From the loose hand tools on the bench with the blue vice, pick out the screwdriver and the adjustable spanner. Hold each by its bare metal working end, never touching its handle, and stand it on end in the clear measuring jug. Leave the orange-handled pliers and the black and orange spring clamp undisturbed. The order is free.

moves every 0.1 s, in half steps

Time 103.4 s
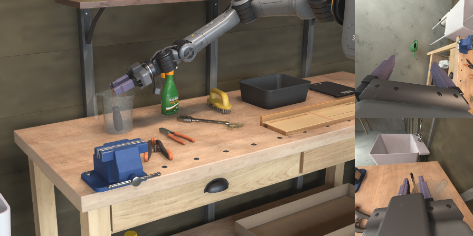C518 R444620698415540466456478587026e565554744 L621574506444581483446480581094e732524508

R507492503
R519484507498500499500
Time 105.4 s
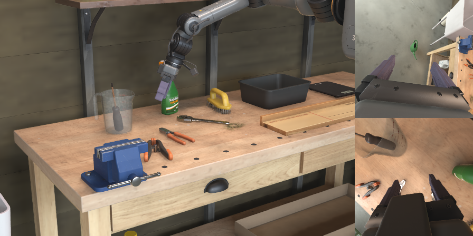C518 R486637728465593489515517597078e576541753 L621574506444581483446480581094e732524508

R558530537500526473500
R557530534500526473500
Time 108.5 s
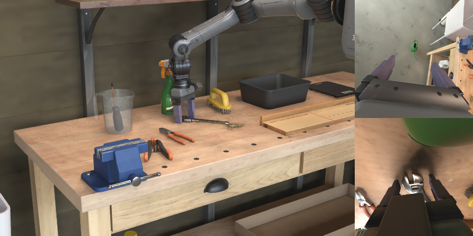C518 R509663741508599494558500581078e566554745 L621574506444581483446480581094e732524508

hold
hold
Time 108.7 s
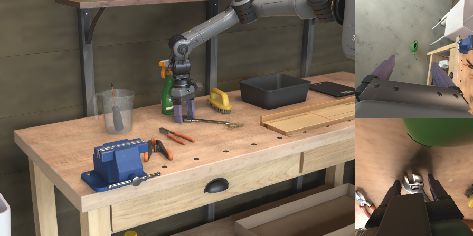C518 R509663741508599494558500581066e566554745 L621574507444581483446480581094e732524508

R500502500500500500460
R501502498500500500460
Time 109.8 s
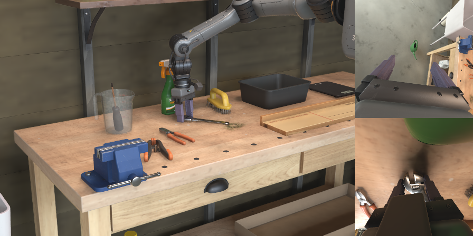C518 R509662741506600495558501581053e566554746 L621574506444581483446480581094e732524508

R493458501505498513500
R486444502507498519500
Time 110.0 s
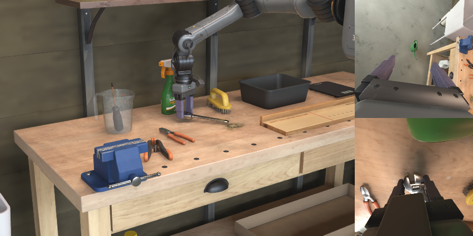C518 R508656741500600497557502582053e569549749 L621574506444581483446480581094e732524508

R477438498508498524500
R469440494510496529500
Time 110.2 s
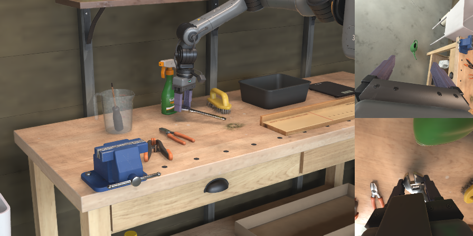C518 R505650741490599501556505583053e573544752 L621574506444581483446480581094e732524508

R464446492512496530500
R460450492512496530500
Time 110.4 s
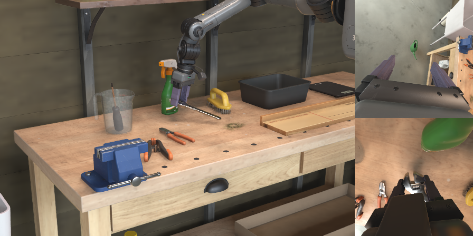C518 R502645740481598504555507584053e577540754 L621574506444581483446480581094e732524508

R456452490511496532500
R452452488513498533500
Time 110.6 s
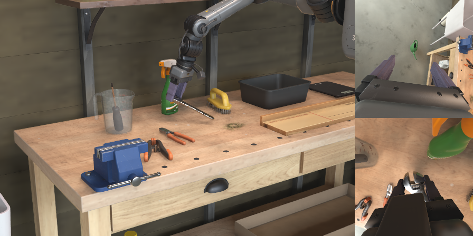C518 R496639739466593509552510585053e579537755 L621574506444581483446480581094e732524508

R449450487514498531500
R445446485514496531500
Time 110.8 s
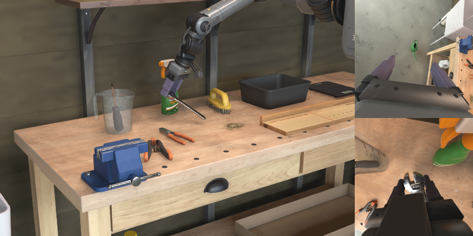C518 R490633737454588514549512586053e580536756 L621574506444581483446480581094e732524508

R441440485513498533500
R438436481511498532500
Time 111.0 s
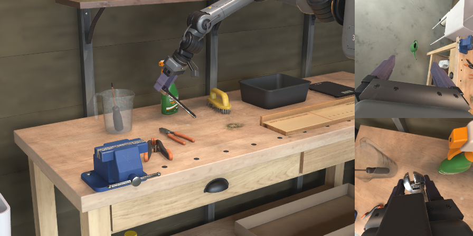C518 R485628736446582517548513587053e581535756 L621574506444581483446480581094e732524508

R432428476512498530500
R430422475512498530500
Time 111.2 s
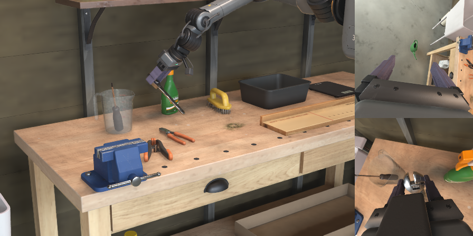C518 R475618733434573521545515588053e580536756 L621574506444581483446480581094e732524508

R430418475509500528500
R433418477508500526500
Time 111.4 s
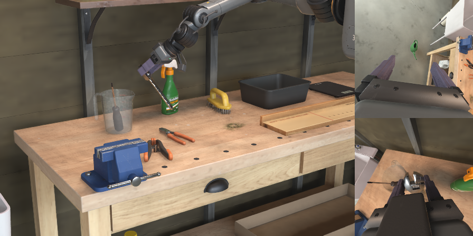C518 R470612731429566523544517588053e578537755 L621574506444581483446480581094e732524508

R432418474507500523500
R432418474505500522500
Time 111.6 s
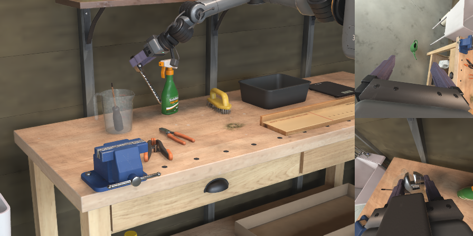C518 R460601727422558525542518589053e576539754 L621574506444581483446480581094e732524508

R433418473501498521500
R433420473500498518500
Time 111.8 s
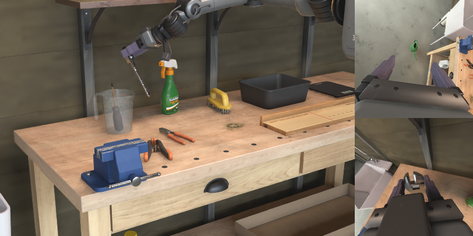C518 R453592724418551524539521589053e573541752 L621574506444581483446480581094e732524508

R432424472500500518500
R431430469499500520500
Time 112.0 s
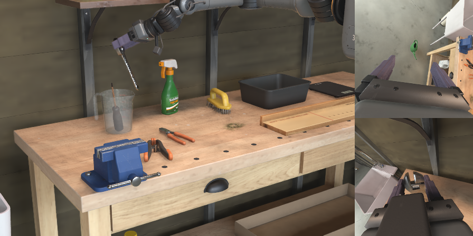C518 R445583721414546524538524589053e570544749 L621574506444581483446480581094e732524508

R436450472499500517500
R443470475498500514500
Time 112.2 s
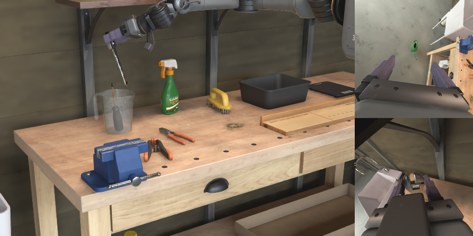C518 R438579718412541524537527589053e566547746 L621574506444581483446480581094e732524508

R457488479497500510500
R473500487498500508500
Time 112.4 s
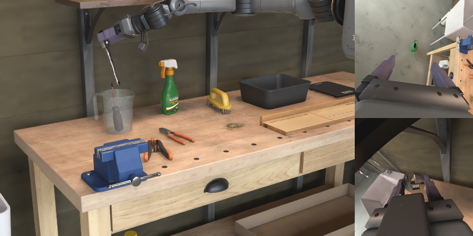C518 R434578716410538524536529589053e563549743 L621574506444581483446480581094e732524508

R489502495
R498502499
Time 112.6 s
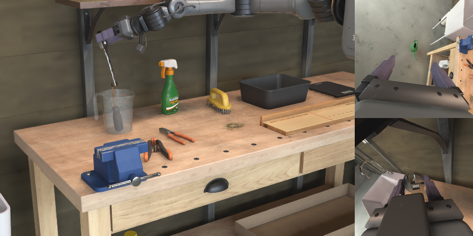C518 R433578716410537524535529589053e562550742 L621574506444581483446480581094e732524508

hold
hold
hold
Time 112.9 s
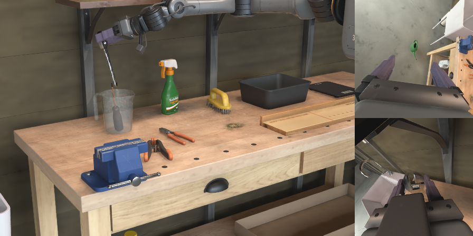C518 R433578715410537524535529589053e562550742 L621574506444581483446480581094e732524508

R500510500502498501500
R500524500
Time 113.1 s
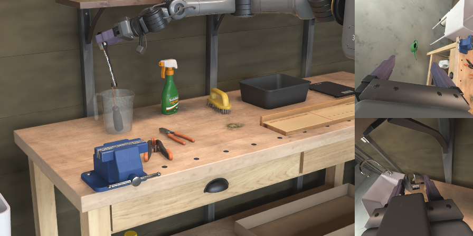C518 R433580715410536523534529589053e562550742 L621574506444581483446480581094e732524508

R500544500502498501500e500502500
R499560502502498501500e497504496
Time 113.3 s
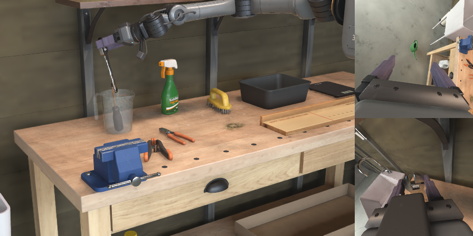C518 R433584715410536523534528590053e562551742 L621574506444581483446480581094e732524508

R500570504503498504500
R501580507504498502500
